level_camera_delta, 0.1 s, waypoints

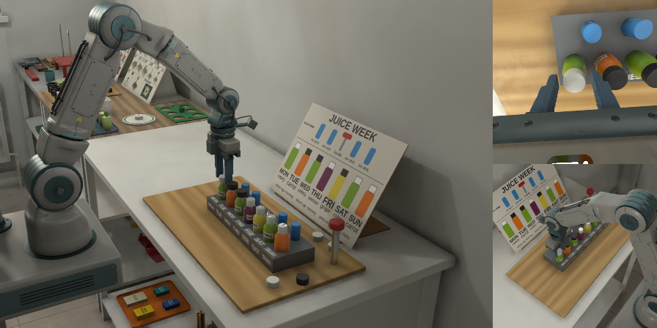R -59 618 1392, 1 100 0, 49 -1 -87, 44. Base. Camera 1576, 0 38 92, 100 -1 0

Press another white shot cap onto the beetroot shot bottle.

R522473485500499500500
